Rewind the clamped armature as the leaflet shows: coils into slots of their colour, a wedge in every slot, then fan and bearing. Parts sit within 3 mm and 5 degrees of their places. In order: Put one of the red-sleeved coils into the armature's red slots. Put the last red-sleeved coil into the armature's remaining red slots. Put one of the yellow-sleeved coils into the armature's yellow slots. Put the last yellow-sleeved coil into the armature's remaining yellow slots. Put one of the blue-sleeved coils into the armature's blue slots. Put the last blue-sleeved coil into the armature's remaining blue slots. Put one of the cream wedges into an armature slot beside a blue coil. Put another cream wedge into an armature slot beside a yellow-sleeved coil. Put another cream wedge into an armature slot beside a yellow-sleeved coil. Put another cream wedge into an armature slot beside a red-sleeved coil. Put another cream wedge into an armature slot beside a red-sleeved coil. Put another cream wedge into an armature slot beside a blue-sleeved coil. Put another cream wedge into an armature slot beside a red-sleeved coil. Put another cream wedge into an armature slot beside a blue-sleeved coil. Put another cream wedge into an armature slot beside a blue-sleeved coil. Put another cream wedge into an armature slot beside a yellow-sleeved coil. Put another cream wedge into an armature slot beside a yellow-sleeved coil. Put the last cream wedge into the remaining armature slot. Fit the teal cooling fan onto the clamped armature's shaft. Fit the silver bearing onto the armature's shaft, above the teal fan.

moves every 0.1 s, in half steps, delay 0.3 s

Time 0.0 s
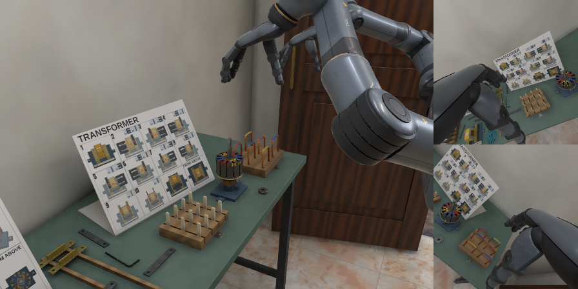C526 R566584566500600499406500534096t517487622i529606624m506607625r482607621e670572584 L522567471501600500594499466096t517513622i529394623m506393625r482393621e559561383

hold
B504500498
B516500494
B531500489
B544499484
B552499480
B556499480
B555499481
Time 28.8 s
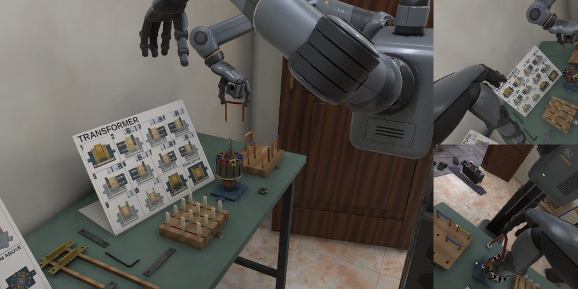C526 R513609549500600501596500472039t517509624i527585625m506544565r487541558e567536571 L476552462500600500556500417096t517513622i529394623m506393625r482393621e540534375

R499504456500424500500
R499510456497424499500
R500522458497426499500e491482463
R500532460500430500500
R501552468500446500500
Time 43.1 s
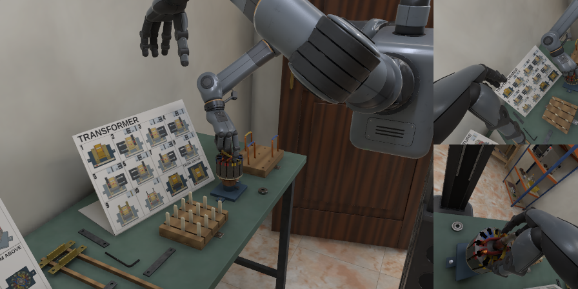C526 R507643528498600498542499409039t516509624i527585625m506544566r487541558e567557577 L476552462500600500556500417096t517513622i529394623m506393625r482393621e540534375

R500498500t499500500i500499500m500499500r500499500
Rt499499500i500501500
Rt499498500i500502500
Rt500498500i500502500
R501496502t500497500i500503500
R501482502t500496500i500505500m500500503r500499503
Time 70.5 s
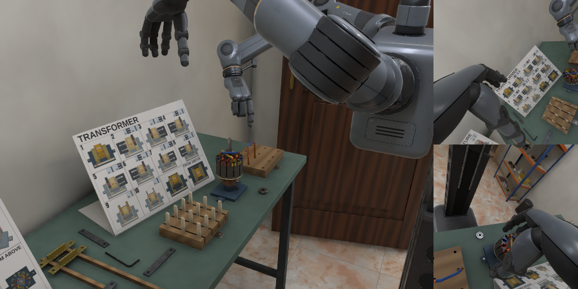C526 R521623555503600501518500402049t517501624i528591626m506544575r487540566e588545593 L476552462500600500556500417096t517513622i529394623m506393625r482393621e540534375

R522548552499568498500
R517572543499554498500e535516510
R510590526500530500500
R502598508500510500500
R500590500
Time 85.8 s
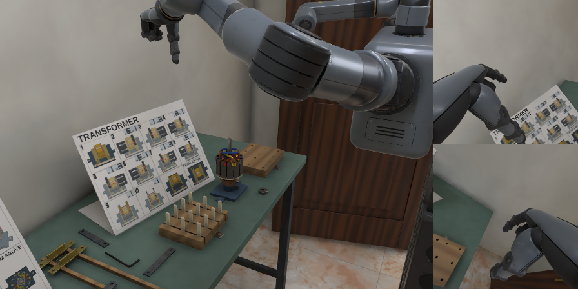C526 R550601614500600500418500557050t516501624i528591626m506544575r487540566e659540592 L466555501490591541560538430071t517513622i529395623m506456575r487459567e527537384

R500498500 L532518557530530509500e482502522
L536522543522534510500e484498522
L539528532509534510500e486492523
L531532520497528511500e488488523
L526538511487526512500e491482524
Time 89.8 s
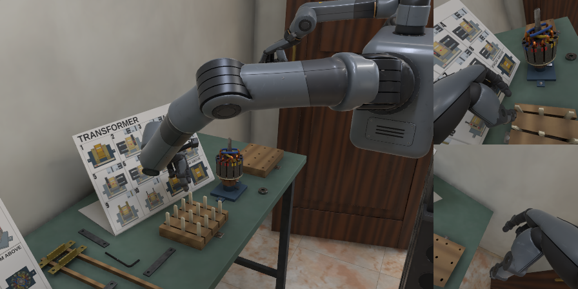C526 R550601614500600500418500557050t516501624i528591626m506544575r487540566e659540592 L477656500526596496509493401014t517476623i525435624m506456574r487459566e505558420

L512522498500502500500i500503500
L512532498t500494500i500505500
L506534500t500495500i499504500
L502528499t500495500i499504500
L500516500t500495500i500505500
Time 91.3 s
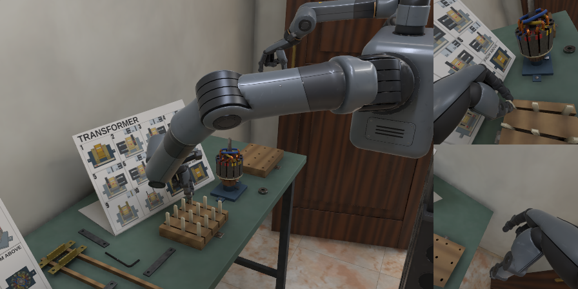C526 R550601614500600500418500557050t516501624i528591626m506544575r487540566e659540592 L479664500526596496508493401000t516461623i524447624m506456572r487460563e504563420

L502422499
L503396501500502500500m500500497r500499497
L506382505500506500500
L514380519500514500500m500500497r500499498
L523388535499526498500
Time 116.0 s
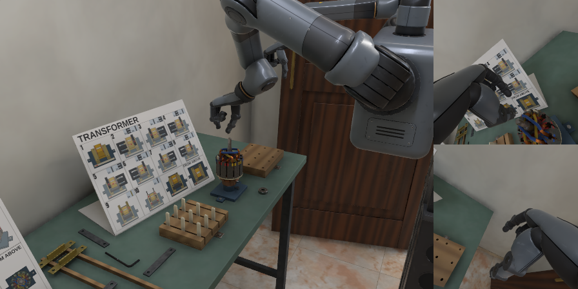C526 R551601614500600500418500557050t516501624i528591626m506544575r487540566e659541592 L502624533487599500591512461012t517474623i525434625m506457571r487458562e517522457

L468502443511422495500m500500501
L469502441511420496500
L469502441510422499500e491512490
L469502441511422501500e491512490
L470504442511422503500e490516486
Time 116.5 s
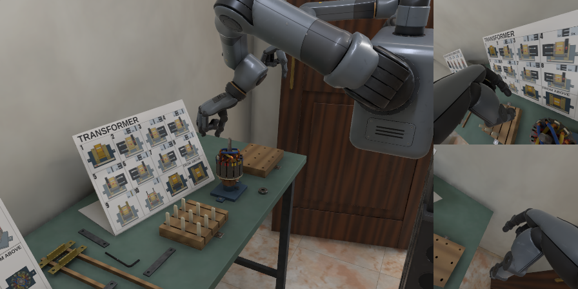C526 R550601614500600500418500557050t516501624i528591626m506544575r487540566e659541592 L494623518493600504594505534012t517474623i525434625m506456575r487460566e514525453

L470510444512422505500
L470520444510422505500
L472532444509424508500
L473548448507428508500
L479572458506442506500
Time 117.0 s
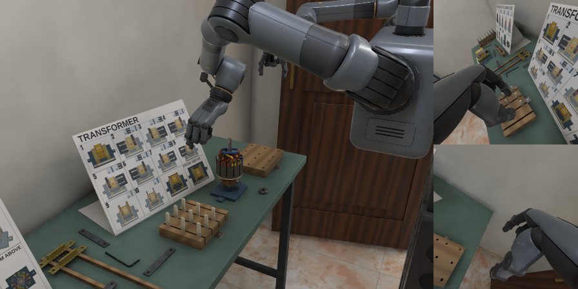C526 R551601614500600500418500557050t516501624i528591626m506544575r487540566e659540592 L484625501484598508539499592013t517474623i525434625m506456575r487460566e510531448

L485594471504458505500
L491596484501476504500
L496584495
L500560500
L502534499
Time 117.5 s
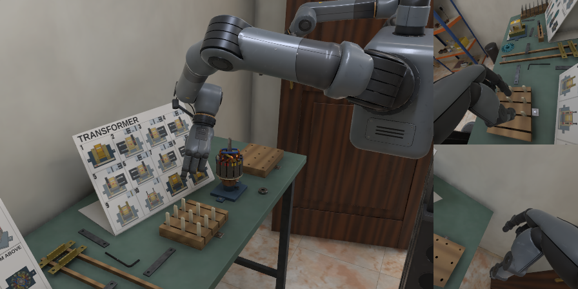C526 R550601614500600500418500557050t516501624i528591626m506544575r487540566e659540592 L479643490475597502493496600013t517474623i525434625m506456575r487460566e506543448

L502516499
hold
hold
hold
L494510502t500496500i499505500
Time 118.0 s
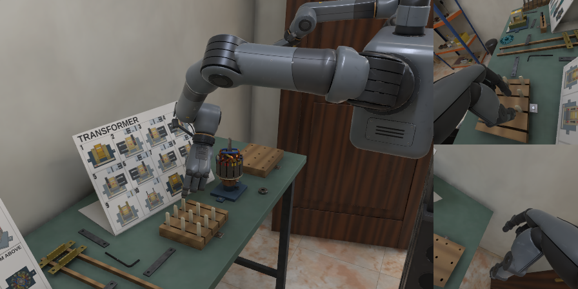C526 R550601614500600500418500557050t516501624i528591626m506544575r487540566e659540592 L479655490475597502492495600013t517474623i525434625m506456575r487460566e506553452

L488522502
L490532501t500496500i499505500
L492534500t500497500i499505500
L496526499t500497500i499505500
L499516498500500500500t500497501i499506500
L500506500t500497501i499506500
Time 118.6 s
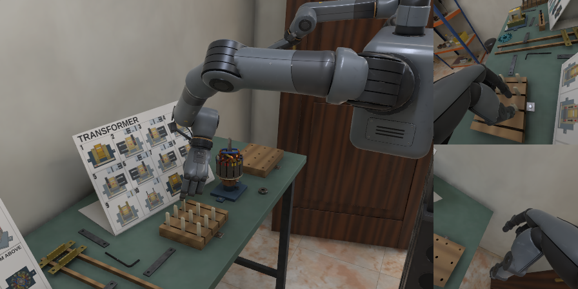C526 R550601614500600500418500557050t516501624i528591626m506544575r487540566e659540592 L477660491475597502492495600006t517470623i525438625m506456575r487460566e506557453

Lt500496500i499506500
Lt500494499
Lt500494499i500503499
Lt501497499i500505498
Lt501494498i499509497m500500498r500500499
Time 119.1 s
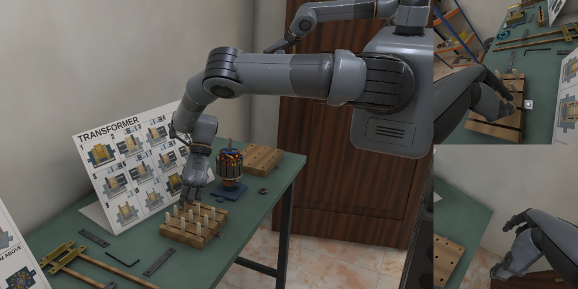C526 R550601614500600500418500557050t516501624i528591626m506544575r487540566e659540592 L476664491475597502492496600000t517466624i524446626m506456575r487460566e506560454

Lt501493497i499510496m500500497r500500497
Lm500500497
L500498500t502492498m500500497r500500497
L500488500m500500497r500500497
L500474500m500500497
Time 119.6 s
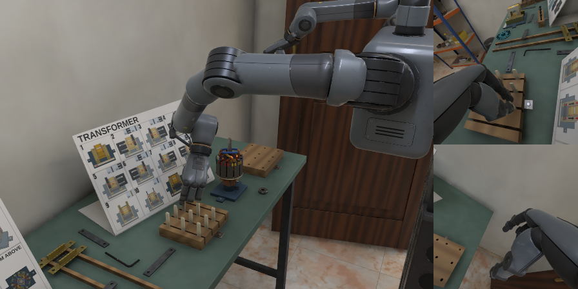C526 R550601614500600500418500557050t516501624i528591626m506544575r487540566e659540592 L476664491475597502492496600000t516464623i524449625m506456573r487459565e506560454

L500450500m500500497r500500497e500458492
L502428499
L502406499m500500497r500499497
L503392501
L507388508498498501500m500500497r500499498
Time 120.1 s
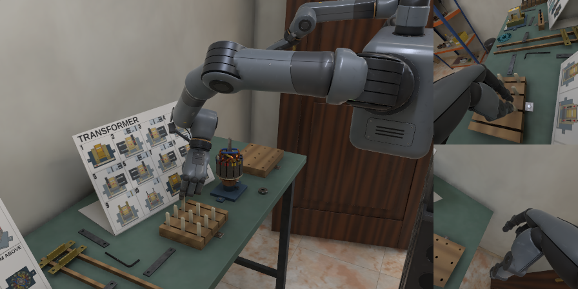C526 R550601614500600500418500557050t516501624i528591626m506544575r487540566e659541592 L476658491475597502492495600000t516463623i524449625m506456568r487459561e506555453

L514390517498496501500
L525394534499494498500
L534408548499492498500
L546432567498490501500
L559456582500488500500
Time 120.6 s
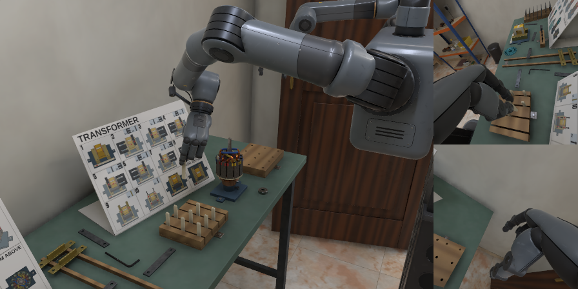C526 R550601614500600500418500557050t516501624i528591626m506544575r487540566e659541592 L478629493474597502490495599000t516463623i524449625m506456564r487458557e508537447

L566482591500486500500e522508579
L567496594500484500500
L567500594500486500500
L566504592502486499500
L565520587502486499500
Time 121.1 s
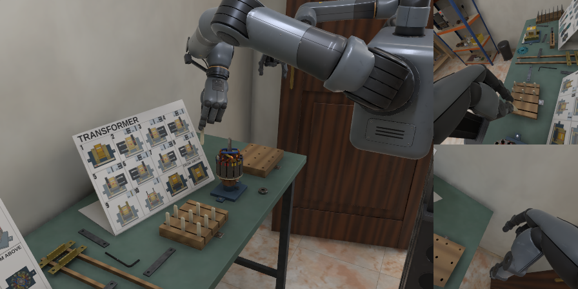C526 R550601614500600500418500557050t516501624i528591626m506544575r487540566e659541592 L494612514474597499479496598000t516463623i524449625m506456564r487458557e514534465

L558538578502488499500
L537560553503492501500
L519572528
L505560509
L499536498
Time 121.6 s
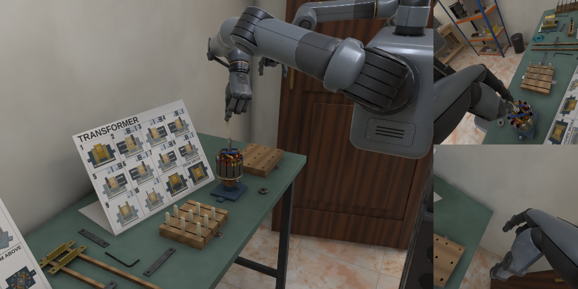C526 R551601614500600500418500557050t516501624i528591626m506544575r487540566e659541592 L510616536475597496467496594000t516463623i524449625m506456564r487458557e524544482

L499516496
L502504499500500500500
hold
L500500500
hold
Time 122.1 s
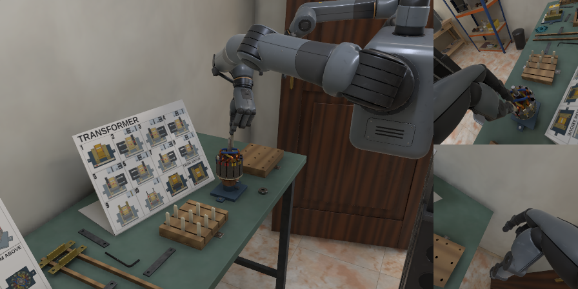C526 R550601614500600500418500557050t516501624i528591626m506544575r487540566e659541592 L512629540474597496466494594000t516463623i524449625m506456564r487458557e527553487

hold
L499500498
L499500498
hold
hold
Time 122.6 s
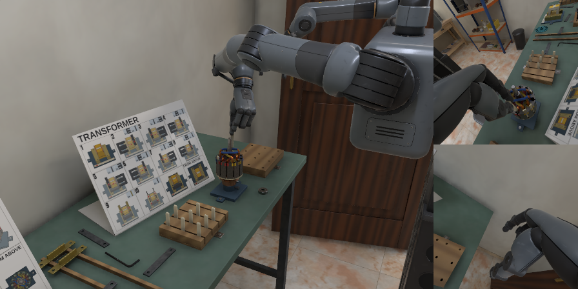C526 R550601614500600500418500557050t516501624i528591626m506544575r487540566e659541592 L512629540474597496466495594000t516463623i524449625m506456564r487458557e527553487

L497500499501500497500
L497502497505500494500
L497504497505498494500t503491497m500499499r500499499
L497508497
L499512498
L500512500
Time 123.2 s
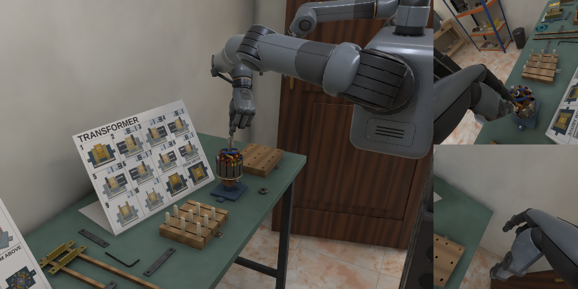C526 R550601614500600500418500557050t516501624i528591626m506544575r487540566e659541592 L512629539476597497466494594000t516463623i524449625m506456564r487458557e526553486

L500510500
L500510500
L500510500
L500510500
L500512500
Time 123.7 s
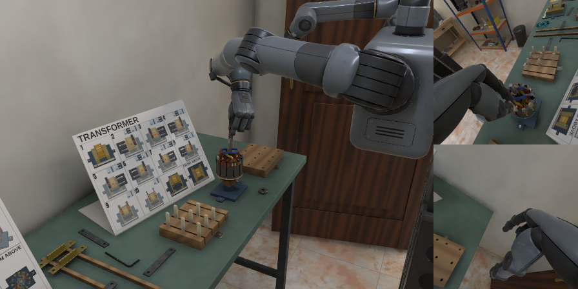C526 R550601614500600500418500557050t516501624i528591626m506544575r487540566e659541592 L512632539477597498465494593000t516463623i524449625m506455563r486457556e525555486

L500512500
L501510497
L501510497
L500512500
L500512500
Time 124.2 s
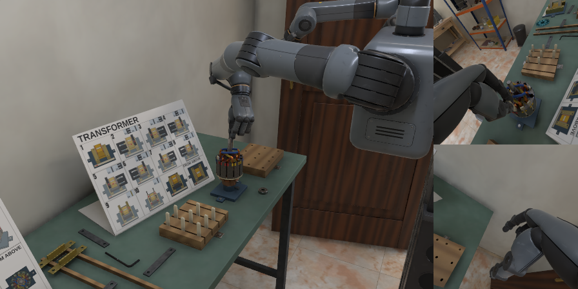C526 R550601614500600500418500557050t516501624i528591626m506544575r487540566e659541592 L512635539477597498465494593000t516463623i524449625m506455563r486457556e526557486

L500512500
L499510498
L499510498
L500508500
L500504500
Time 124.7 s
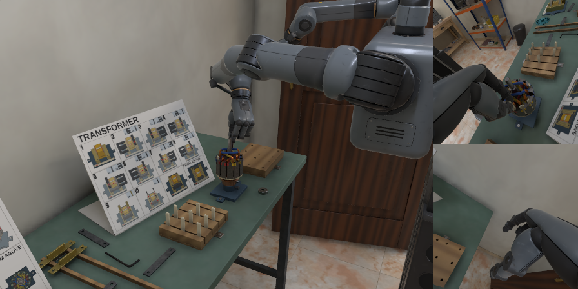C526 R550601614500600500418500557050t516501624i528591626m506544575r487540566e659541592 L512639539477597498465494593000t516463623i524449625m506455563r486457556e526559487

hold
hold
hold
hold
hold
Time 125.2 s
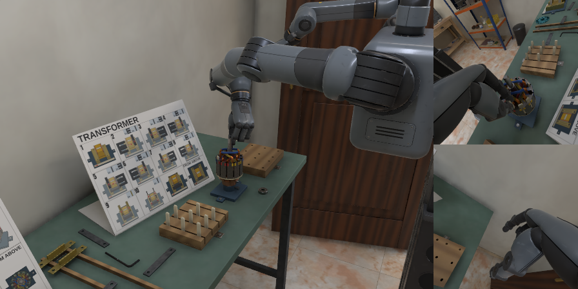C526 R550601614500600500418500557050t516501624i528591626m506544575r487540566e659541592 L512640539477597498465494593000t516463623i524449625m506455563r486457556e526560487

hold
L500498500t502495499i500505498
Lt500499500i500501500
Lt500501500i500499500
L500496500t500501500i500499500
L500482500t500502499i500498499
L499464498t500503500i500498500
L496436487500502500500t500507500i501491500m500501503r500501503
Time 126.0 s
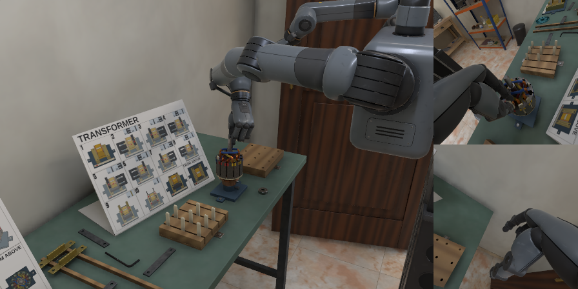C526 R550601614500600500418500557050t516501624i528591626m506544575r487540566e659541592 L512640539477597498465494593000t516464624i524447625m506455563r486457556e526560487

L491418471500504500500t500510500i501488500m500502507r500501505
L476436436500508500500t501507500i501490500m500502507r500500506e459428442
L462470403498514501500t501503500m500500506r500501506e452436419
L455490388498516501500m500499505r500501505e455446409
L454498385498516501500m500499504r500501504e461460407
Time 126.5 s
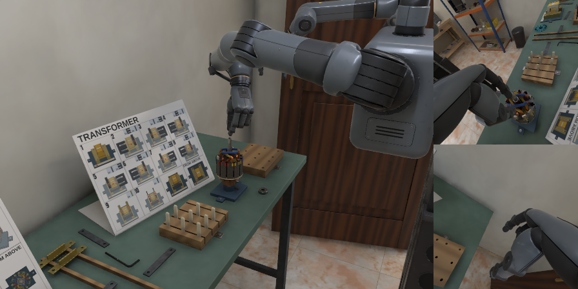C526 R551601614500600499418500557050t516501624i528591626m506544575r487540566e659541592 L510625535477597499467493594010t516473623i525437625m506457568r487458560e522550482

L454502386496516501500r500501502e469466407
L457508388496514501500e478470410
L459528395496514501500
L462552403499514503500
L472580429499510503500
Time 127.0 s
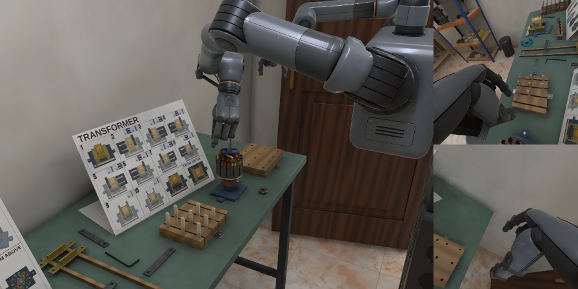C526 R550601614500600500418500557050t516501624i528591626m506544575r487540566e659540592 L498623505476597502482494598013t517474623i525434625m506456574r487460566e511536458

L481600453498504501500
L491600478498502501500
L498588494
L502562499500500500500
L502536499
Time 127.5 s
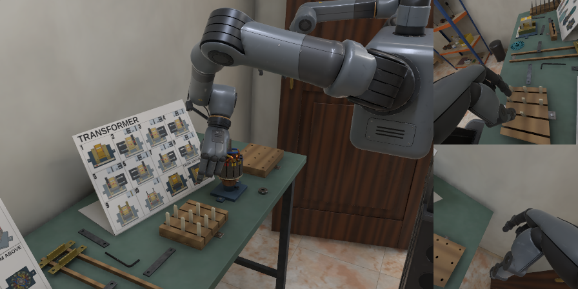C526 R550601613500600500418500557050t516501624i528591626m506544575r487540566e659540592 L490643485475597503491495599013t517474623i525434625m506456575r487460566e506539444

L500514500
L499504498
L500500500
hold
L500502500t500498500i500504500
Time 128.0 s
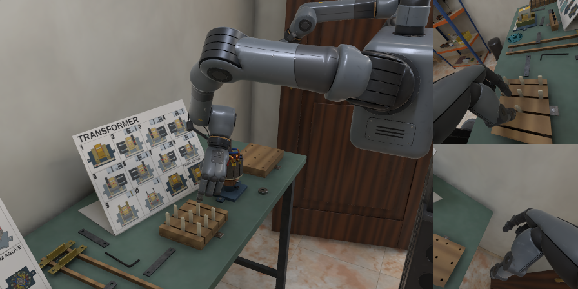C526 R550601614500600500418500557050t516501624i528591626m506544575r487540566e659540592 L490655485475597502491495599013t517474623i525434625m506456575r487460566e505549448

L494510500t500496500i500506500
L490522501i500506500
L490530501t500496500i500506499
L492534500t500497500i500506499
L496526501t500497500i500505500
L500516500500500500500t500497500i500504500
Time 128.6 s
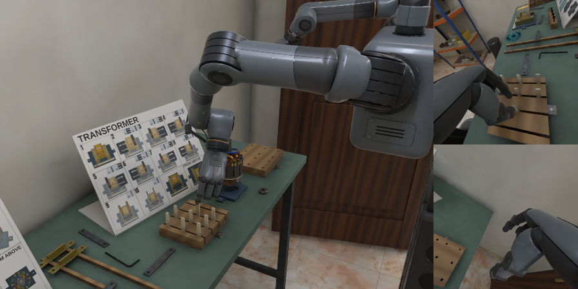C526 R550601614500600500418500557050t516501624i528591626m506544575r487540566e659540592 L488658485475597503491495599006t517471623i525440625m506456575r487460566e505551449

Lt500496500i500504500
Lt500496500i500505500
L500500500t500496500
Lt499500500i500502499
Lt500496499i499505498m500500499r500500499
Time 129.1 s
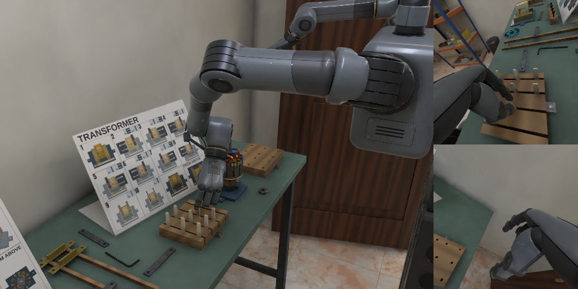C526 R550601614500600500418500557050t516501624i528591626m506544575r487540566e659540592 L488663485475597502491495599000t517466623i524447625m506456575r487460566e505555450

Lt501492497i499508496m500500497r500500497
L500498500t502492498i500505498
L501488502i500504498m500500497r500500497
L501474502t502492498i500504498m500500497r500500497
L500450500t502491497i500504498m500500497r500500497
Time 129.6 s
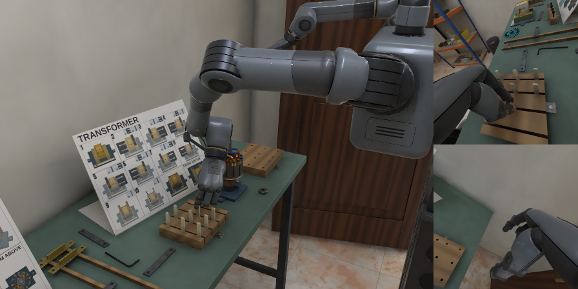C526 R550601614500600500418500557050t516501624i528591626m506544575r487540566e659540592 L488664485475597502491495599000t516465623i524451624m506456573r487460564e505555450

L502428499t502492498m500500497r500500497
L501406502498496501500e506436479
L501396504498490501500m500500497r500499497e509438481
L504398513499474498500e510450484
L508410520499456498500i500503498m500500497
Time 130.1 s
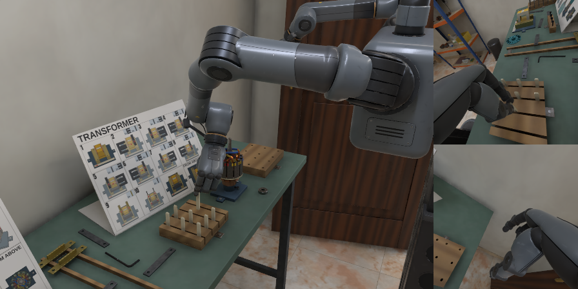C526 R550601614500600500418500557050t516501624i528591626m506544575r487540566e659540592 L488650485475597502491495599000t516465624i524451624m506456568r487460560e505548447

L509428529499440498500i500503498r500499499
L508448533500432500500
L509464537500428500500
L511474534499428498500
L511482534499428498500
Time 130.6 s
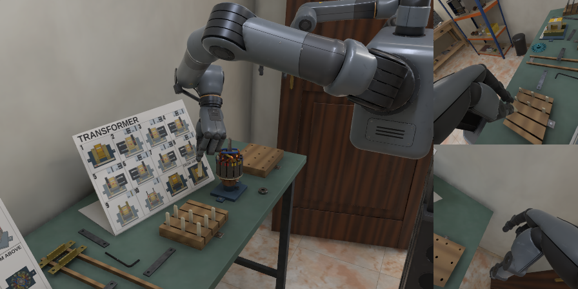C526 R551601614500600500418500557050t516501624i528591626m506544575r487540566e659541592 L490626490476597493454495589000t516466624i524451624m506456564r487458557e507537445

L511486534500428500500
L511492534503428501500
L510496532503428501500e495514491
L508498531500428500500e496510489
L508498533500428500500
